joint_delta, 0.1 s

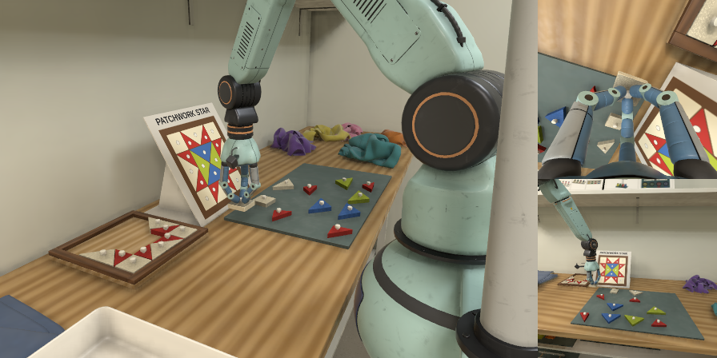R joints 22 34 109 3 32 -13, 431 -179 81, 0 -1 -100, 98 -20 0, 8, tips 0 -11 146, 11 6 146, -11 6 146. Torso joints 308. Base. Camera -2 550 419, 42 -85 -33, -90 -45 1

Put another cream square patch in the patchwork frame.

R427489514495499573492t500504498i493497496m507496496
